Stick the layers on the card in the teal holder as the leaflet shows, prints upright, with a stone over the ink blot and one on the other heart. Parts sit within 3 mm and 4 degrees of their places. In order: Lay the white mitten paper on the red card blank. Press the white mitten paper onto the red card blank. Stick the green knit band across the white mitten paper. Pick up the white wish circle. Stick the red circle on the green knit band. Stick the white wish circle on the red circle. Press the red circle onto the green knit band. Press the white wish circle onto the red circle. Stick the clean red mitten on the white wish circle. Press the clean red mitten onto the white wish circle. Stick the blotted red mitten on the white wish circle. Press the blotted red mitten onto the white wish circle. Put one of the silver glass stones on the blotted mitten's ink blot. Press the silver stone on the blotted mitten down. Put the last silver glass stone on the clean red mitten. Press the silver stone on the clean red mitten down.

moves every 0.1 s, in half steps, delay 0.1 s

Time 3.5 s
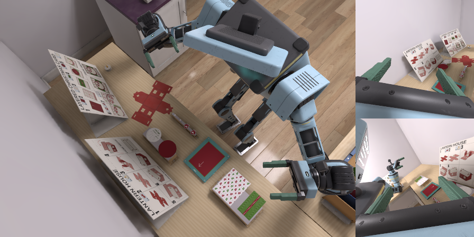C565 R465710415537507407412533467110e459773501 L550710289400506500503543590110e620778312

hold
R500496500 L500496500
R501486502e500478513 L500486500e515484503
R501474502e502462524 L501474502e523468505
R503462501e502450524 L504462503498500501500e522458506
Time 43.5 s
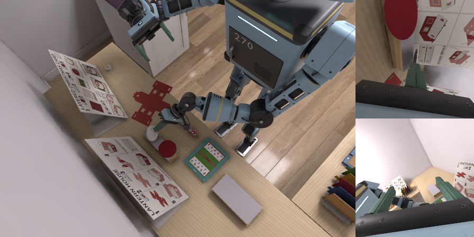C565 R466672391552510415417532453098e454719491 L445770360425555463451416476000e562744363

R496568457513498514500 L545466472
R495580449516498516500 L568476458
R494586445519498517500 L580480449
R494590445519498519500 L589488444
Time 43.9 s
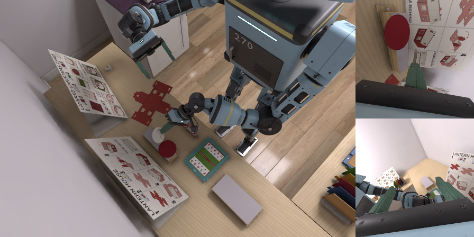C565 R465689380552526418415528455098e453720485 L459763352425555463451416476000e574749354

R494590445519500519500 L591496443
R494592447519500519500 L591500443
R495590449519498519500 L591502443
R494592447519498519500 L592504441
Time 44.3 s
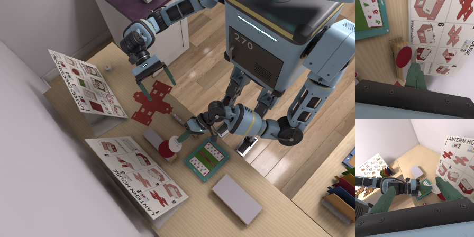C565 R463709369548545424412522458098e453721476 L479763339425555463451416476000e594752344

R493592448519500519500 L592508443
R493592449519500519500 L591510443
R494590451520498521500 L589510444500502500500
R496590453520498521500 L589510444
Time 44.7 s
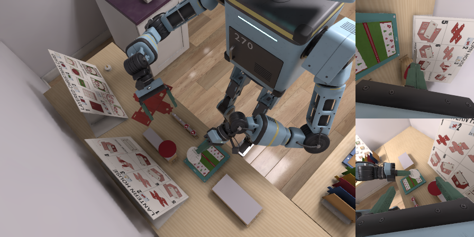C565 R462730357541562433410515459098e454722465 L499764327424554464451416476000e616748335

R496594453520500521500 L591512443
R494592453520500521500 L589514446
R495594455520500521500 L587516447
R495592460520500521500 L576516451
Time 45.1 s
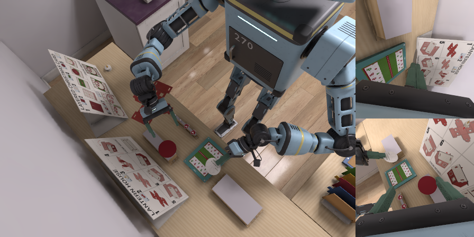C565 R461751347531577444409508460098e458722452 L519767314424554464451416477000e638738329

R496592465520500521500 L566516458
R497584473517500518500 L550516468502500499500
R496574482511500513500 L535516478
R497556491508500510500 L518510490
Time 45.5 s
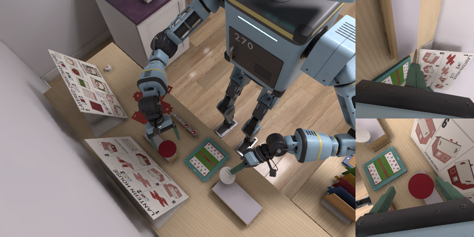C565 R460769340521587455408501460098e463723441 L531771307424555464451416476000e649730327

R499540496506500506500
R499520498 L500500500
R500508500
hold
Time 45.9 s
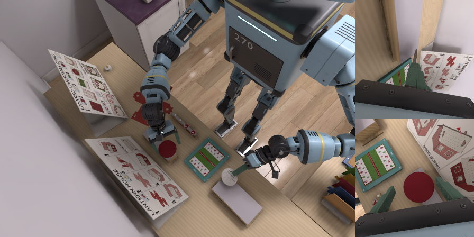C565 R460775340518588457408500460098e465723439 L531771306424555464451416476000e650730328

hold
R496510499
R493520498
R495526498
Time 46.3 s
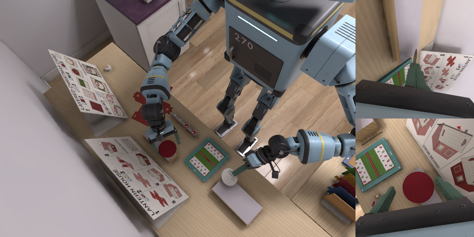C565 R459777340518588457408500460098e465724438 L531771306424555464451416476000e650730328

R495526498
R497520499
R498512501
R500506500
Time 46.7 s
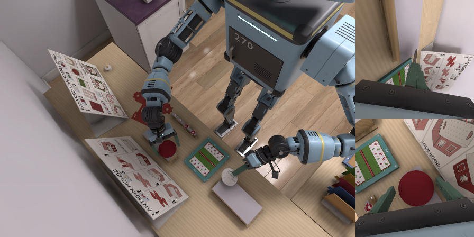C565 R458782339518588457408500460098e467725437 L531771306424555464451416476000e650730328

hold
hold
R500500500500500500497
R500500500500500500496
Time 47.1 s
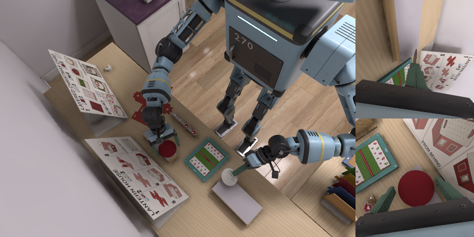C565 R459782339518588457408500460095e467725437 L531771306424555464451416476000e650730328

R500500500500500500497
hold
R500500500500500500497
hold
